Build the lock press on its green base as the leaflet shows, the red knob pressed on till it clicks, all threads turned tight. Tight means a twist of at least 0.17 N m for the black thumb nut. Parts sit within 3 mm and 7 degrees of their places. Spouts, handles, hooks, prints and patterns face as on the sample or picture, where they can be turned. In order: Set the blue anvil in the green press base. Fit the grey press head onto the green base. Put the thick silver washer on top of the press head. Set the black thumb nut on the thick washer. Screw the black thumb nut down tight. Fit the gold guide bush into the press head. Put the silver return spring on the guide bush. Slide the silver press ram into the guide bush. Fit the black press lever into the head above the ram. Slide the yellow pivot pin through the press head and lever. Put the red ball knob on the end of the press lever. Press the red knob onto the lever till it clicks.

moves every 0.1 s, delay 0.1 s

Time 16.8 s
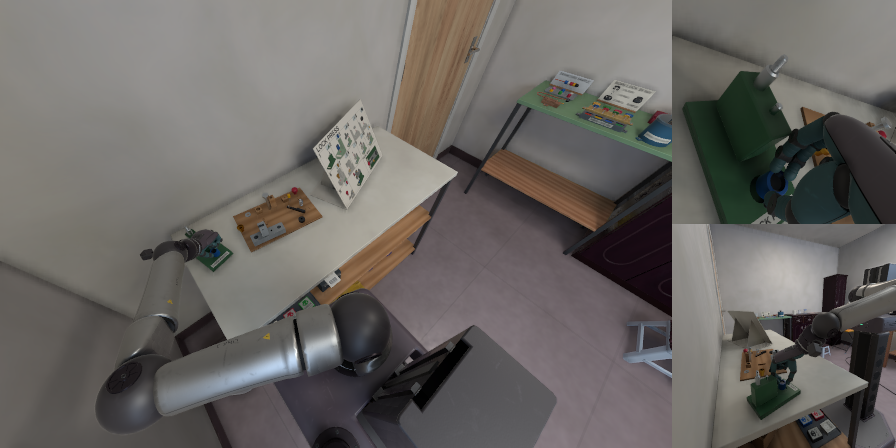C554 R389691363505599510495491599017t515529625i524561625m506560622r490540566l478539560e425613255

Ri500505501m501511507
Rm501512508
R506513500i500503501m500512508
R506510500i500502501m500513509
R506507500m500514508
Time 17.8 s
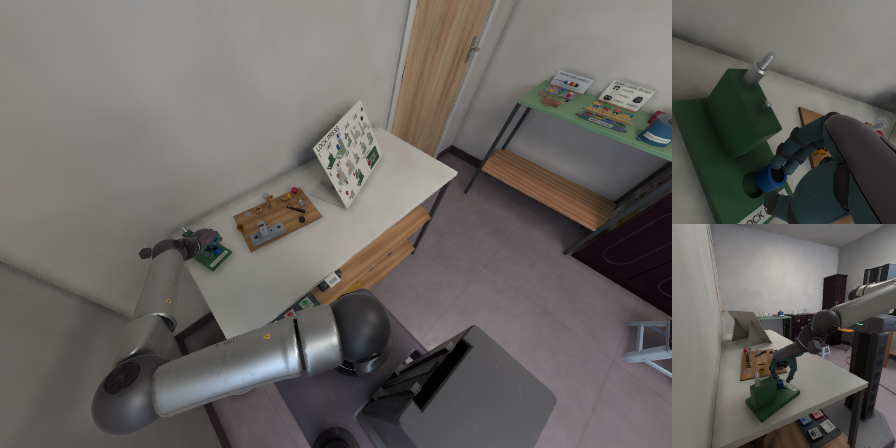C554 R390689363506599509495491599024t515529625i524565625m506570628r490540566l478539560e426612254

Rm500506502
R501500500500500500500m500504501
Rm500502501
Rm501500500
Rm500498499
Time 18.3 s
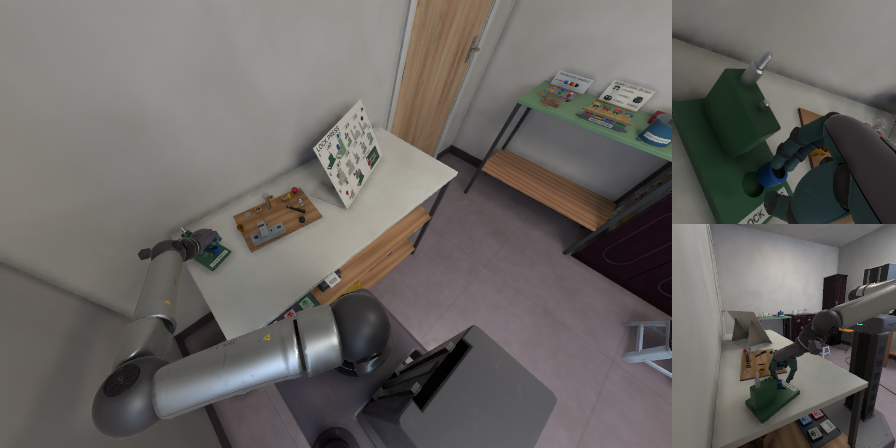C554 R390689362506599510495491599025t515529625i524565625m506573629r490540566l478539560e426612254

Rm500496498
R502498502499501501500t500490500i500509500m500506498
R503494504497502502500m500508498
R503492509495505503500i500508500m500505498
R504495513492508505500m500499499
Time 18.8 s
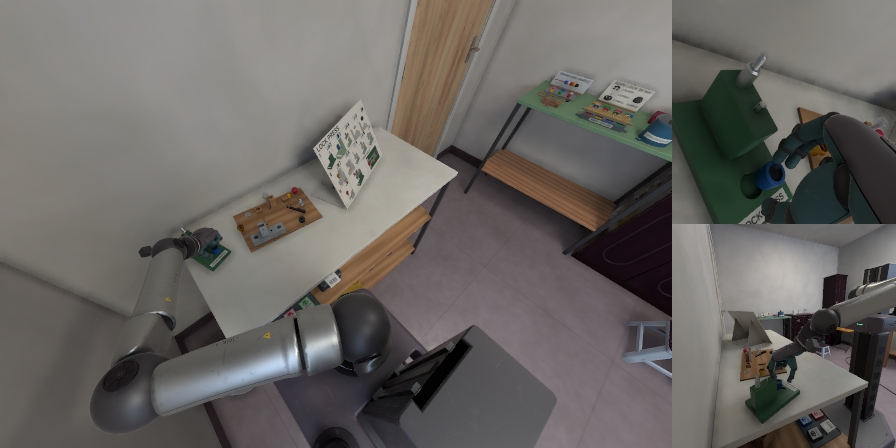C554 R390688363505600507496493600039t515521625i524573625m507577626r490540566l478539560e426611255

R504501514493508505500
R503508509495506504500
R502512504
R502514501499501501500
R501511500
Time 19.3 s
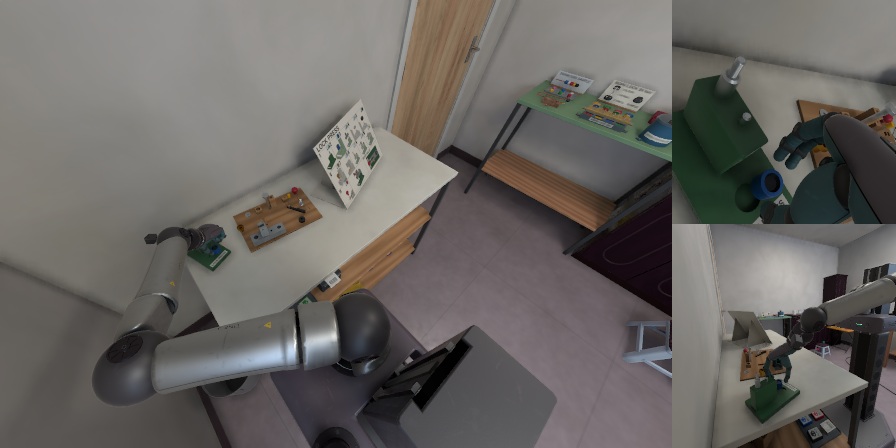C554 R391691367500600499505501600040t515519625i524574625m507575626r490540566l478539560e424608262

R501507500
hold
hold
hold
Rt500506500i500495500m500494500
hold
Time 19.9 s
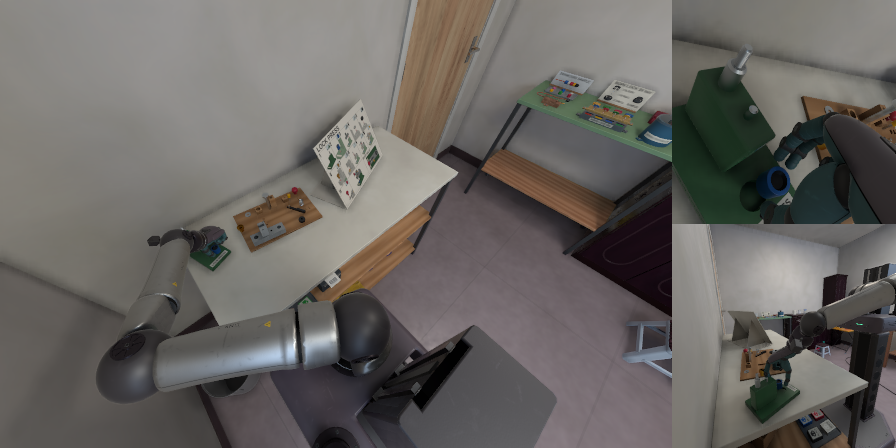C554 R391693367500600499505501600039t515520625i524574625m507573626r490540566l478539560e424609263

Rt500506500i500495500m500494500
Rt500505500i500495500m500495500
Rt500502500i500497500m500499500
Rt501511497i499495499m500494498r500501499l501500499
Rt502521493i498490497m499489496r500500497l501500497
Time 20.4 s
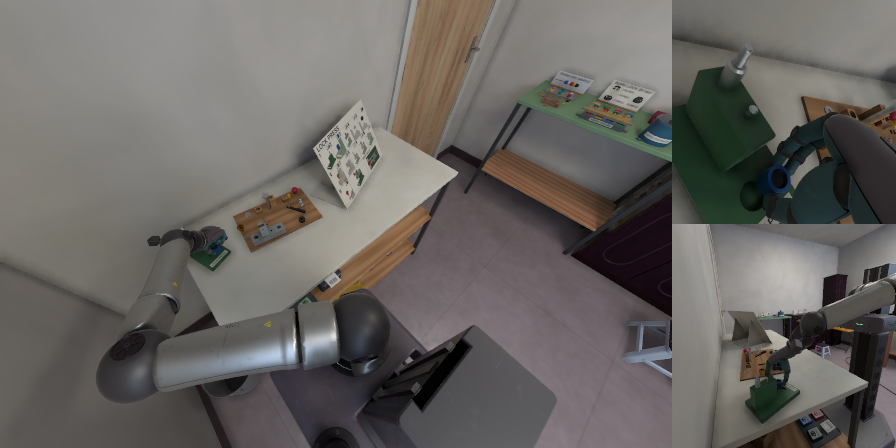C554 R391693367500600499505501600024t515528624i524567625m507566625r490540566l479539560e424609263

Rt502521493i499489497
Rt501518494i499489497r500500497l501500497
Rt500511497i499492498m500495498r500500497l501501497
R501498500t500510498m500497499r500500497
R501495499t500509498i498493498r500500497l500500498
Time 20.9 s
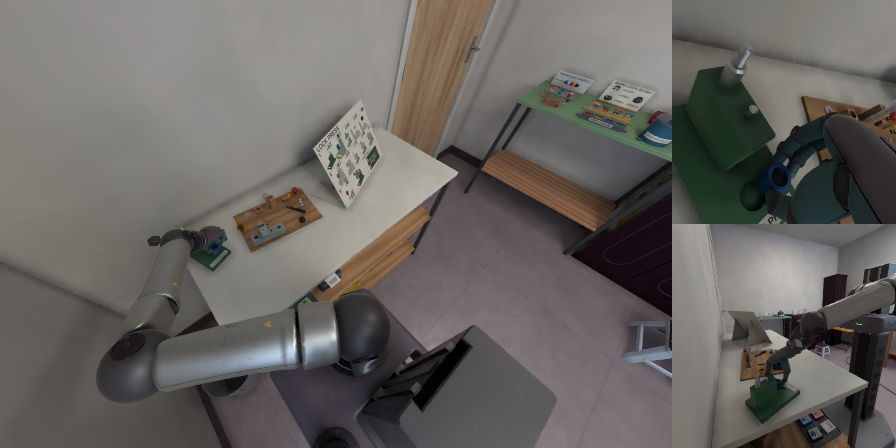C554 R391693367500600499505501600020t515530624i524567625m506563624r491540561l479539555e424609263

R500493498t500508498i499494498m500498499r500500497l500500498
R498493494t501507498i499496499l500500498
R495495490t501506499m501499500r499501498l500501498
R493497488t501505499e502506489
R494498489t500507499i499494499l500501499
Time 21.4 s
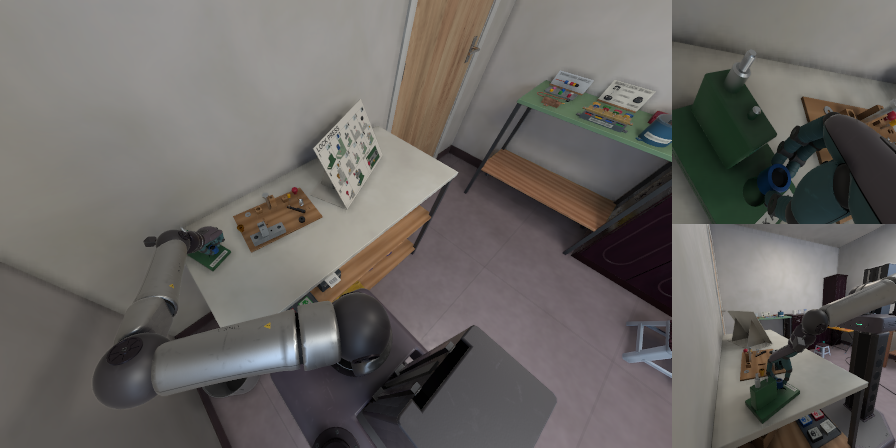C554 R389691364500600499505501600021t515529624i524567625m506564625r490540558l479540552e425609260

R497498493t500508498m500497499r500501499l500501499
Rt501509498i499493499m500496499
R500499499t501507498i499495499m500497499r500502499l500501499
Rt501505499i500496499m500498500
Rt501504499i500497499m500499500r500501501l500500501
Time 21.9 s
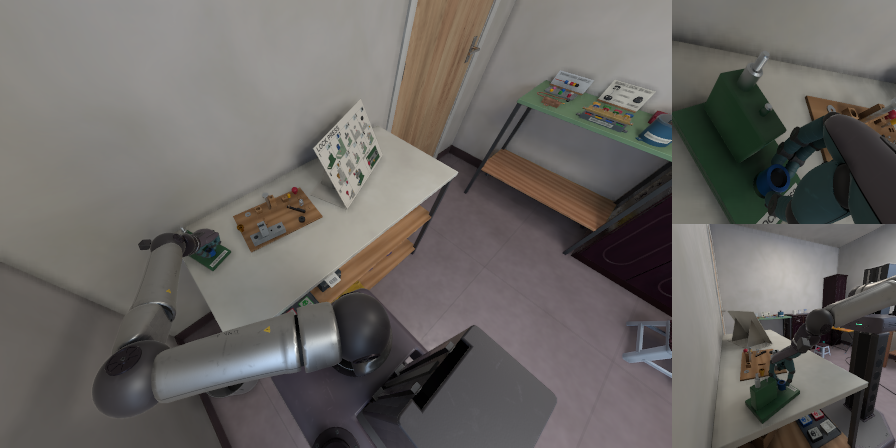C554 R388691362500600499505501600021t515529624i524566626m506563625r490542556l478542551e425610259

R502499500t501503499r500500503l501499502
Rt501502499m500500499r500499504l501499503
R502500500t501502500i499498500r500499504l501499503
R503503500501500501500t501503500i499497500r500499503l500499503
R504506500502500502500t501507499i499495499m500498500
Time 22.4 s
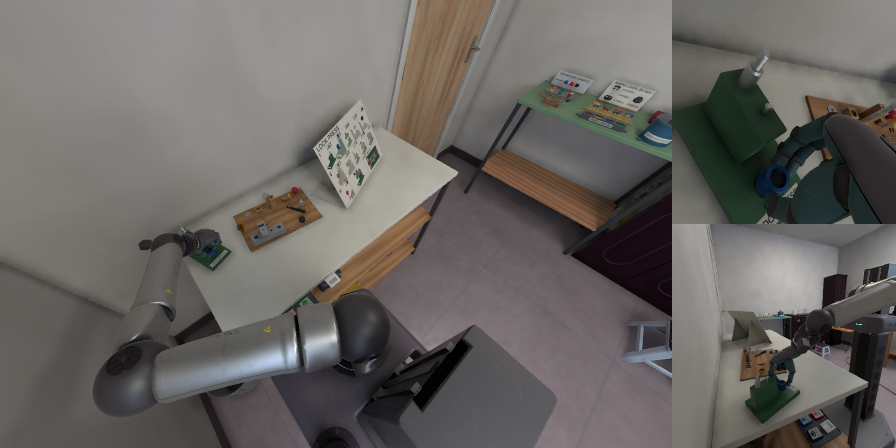C554 R388691362500600499505501600023t515528624i524567626m506564625r490541561l479540555e425610259

R503506500t501509498r500500498l500500499
R502506500t501507499
R502506500t501505499i500496499
R502505500t501504499i500497499m500499500
R501503500t501503499r500500501l501500501
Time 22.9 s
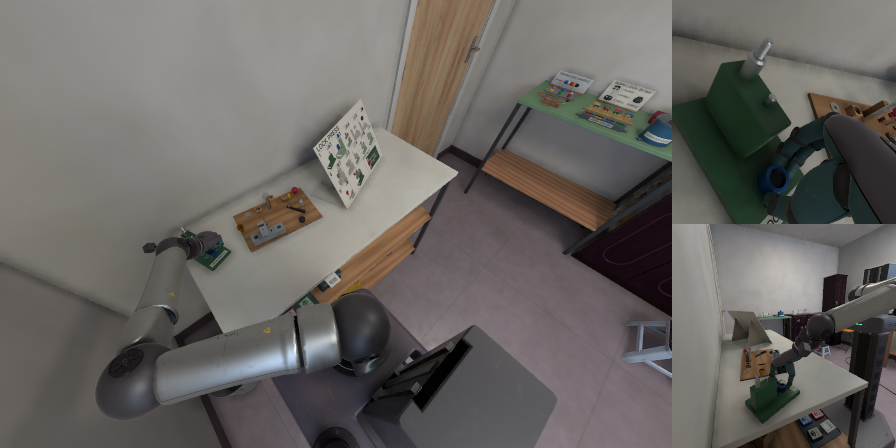C554 R388694362498600501505499600021t515528625i524566626m506563625r490541559l478540554e425612258

R501501500m500501500r500500502l501500502
Rr500500503
Rt501503500i499498500l500500502
Rm500499500r500499502
Rt500502500i500499500m500499500r500499500
Rt500500499i501500500m500499500r500500499l500500499
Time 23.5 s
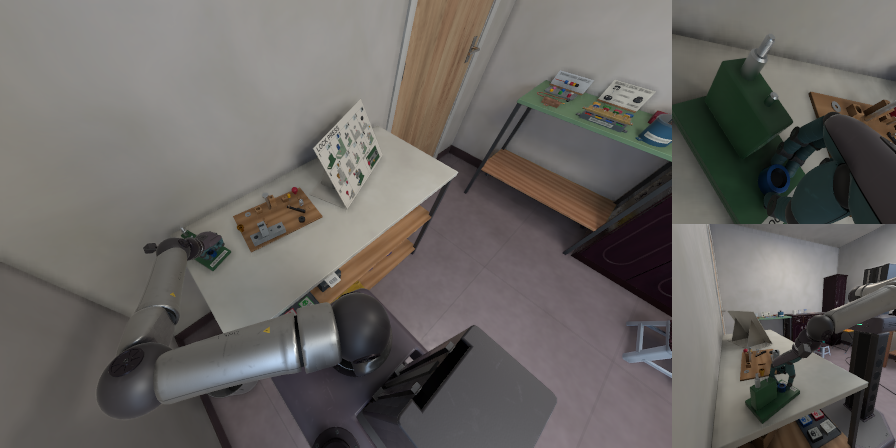C554 R388695363498600501505499600022t515528625i524566626m506564625r490541563l479540557e425612259

Rt500498500i500502500m500503500
Rt500496500i500504500m500505500
Rt500491500i500509499m500511500r500500501l501500501
Rt500490500i500506500r500500502l500500502
Rt500491500
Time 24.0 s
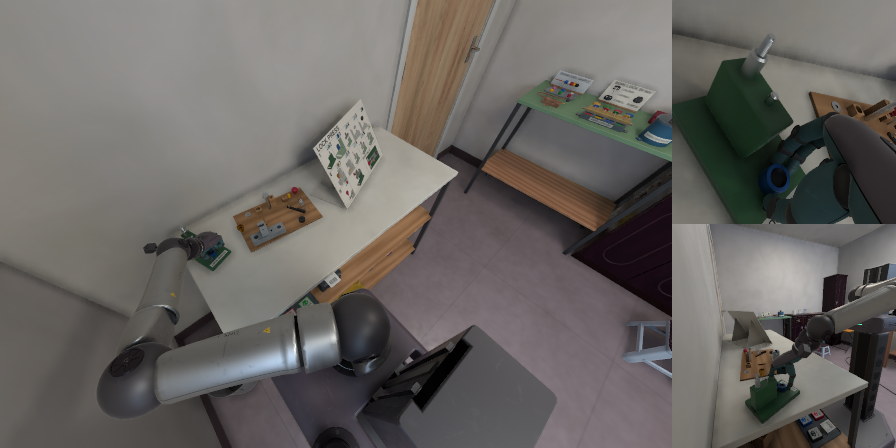C554 R388695363498600501505499600031t515524625i524571626m506569625r490541562l479540556e425612259

Rt500494500r500500502l500500502
Rr500500502
Rt500499500
Rt500502500l500499501
Rt500503500r500499501
Rt500504500
hold
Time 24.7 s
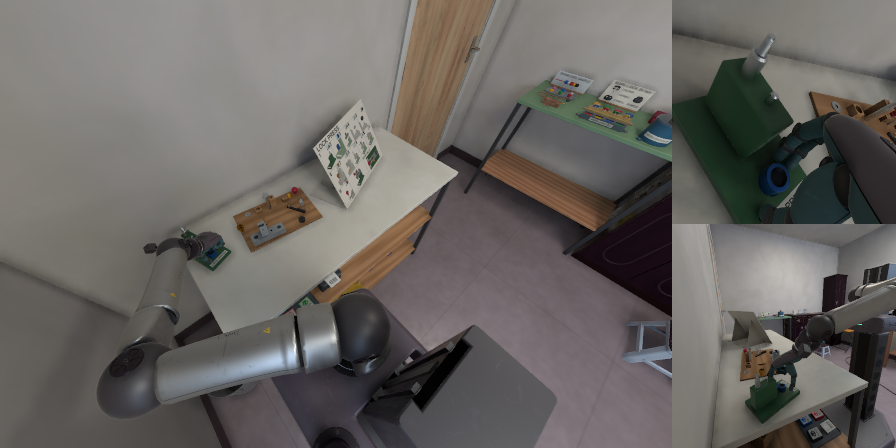C554 R388695362498600501505499600041t515519625i524574626m506575625r490540566l478539559e425612259

Rt500503500
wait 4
R502500501
hold
hold
hold
R501492500t500500499
R501484500
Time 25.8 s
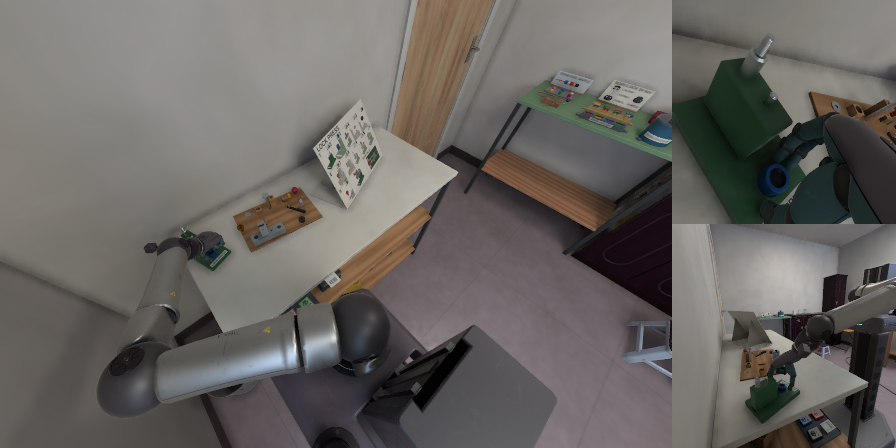C554 R389695363498600501505499600040t515520624i524574626m506575625r490540566l478539559e425612259

R501478500
R501479499
R502486500t500500501
R501492500
hold
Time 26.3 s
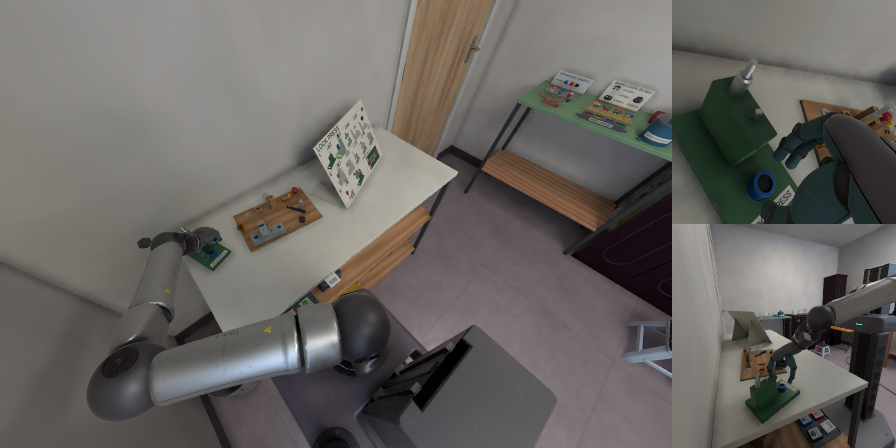C554 R388687363498600501505499600040t515519624i524574626m506575625r490540566l478539559e425607258

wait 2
Rt500499500i500502500
Rt500492501i499509501m500505501r500499505l501500501
Rt500481501i498519501m499515501r499501524l501498514
Rt500473499i497526499m498525501r497527550l499510538
Rt500476497m498525499r496558550l493541547
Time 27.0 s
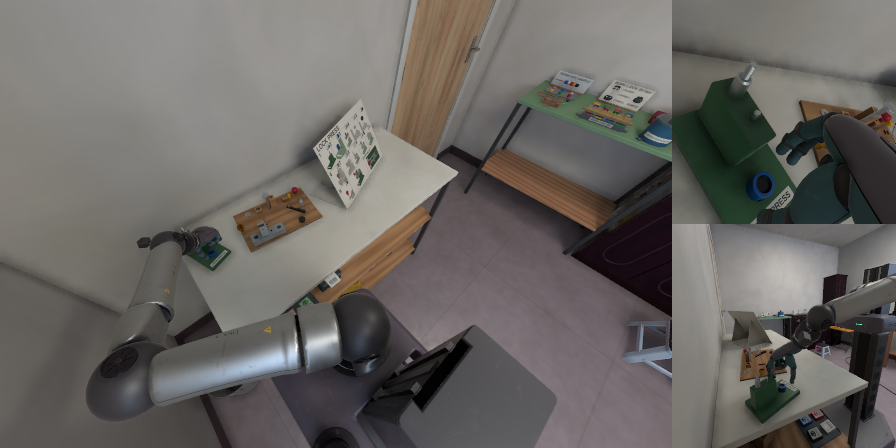C554 R388687363498600501505499600074t515503626i522593627m506589627r489541593l480537576e425607258

Ri499513497m498517498r498559530l492562529
Rr500543506l494552507
Rr501517498l499527495
Rm500501500r500509498l501509496
R502498500t500510501i500495501m500493500r500496499l501497501
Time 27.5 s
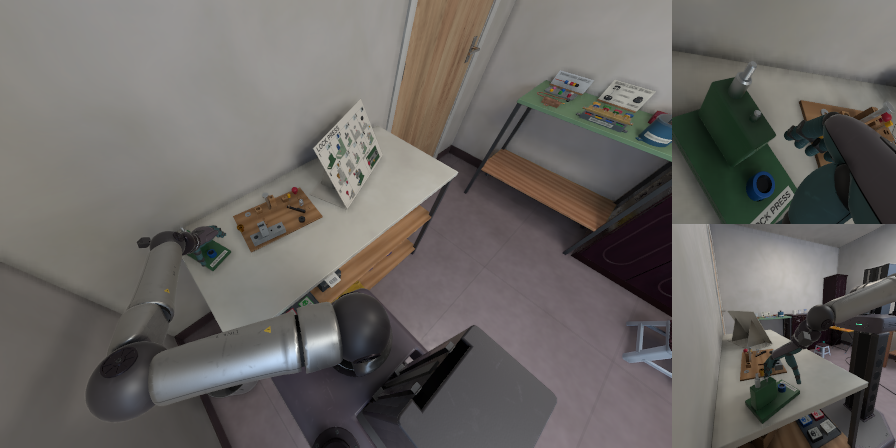C554 R388687363498600501505499600096t515488623i521606624m504606625r488605622l472600605e425607258

R506494502500498500500t500518501i500488501m500487500r500489500l500489504
R512489505500496500500t500517501i500486501m500487500r500488500l500488504
R524484511500492500500t500514500i500488500m500487500r500488500e503471507
R535481516500489500500t500507500i500488500m500488500r500488500l499498500e505457516
R545480521500485500500t500506500i500490500m500489500r500489500l499502499e510440530
